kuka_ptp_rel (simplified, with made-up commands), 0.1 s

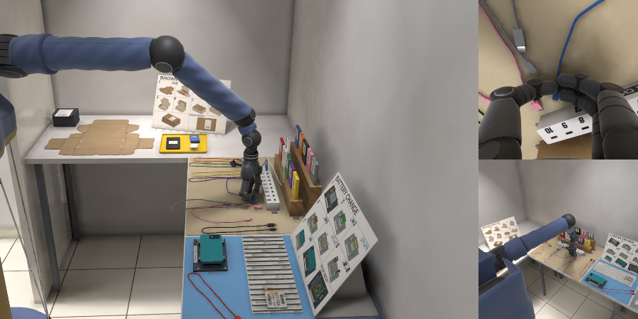R joints 58 105 -109 70 -43 23 89, 148 -1093 16, 0 0 -100, 91 -42 0, 0, tips 0 -13 158, 15 8 159, -15 11 160. Torso joints 847. Base. Camera -1654 -1014 1012, 91 -2 -42, -1 -100 3

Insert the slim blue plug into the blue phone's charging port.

PTP_REL {A1 -1.69, A2 1.11, A3 2.63, A4 1.41, A5 -0.62, A6 -0.84, A7 -5.15}
SET_index({index_x 0.0, index_y -1.2, index_z -0.2})
SET_middle({middle_x 0.0, middle_y -0.9, middle_z -0.4})
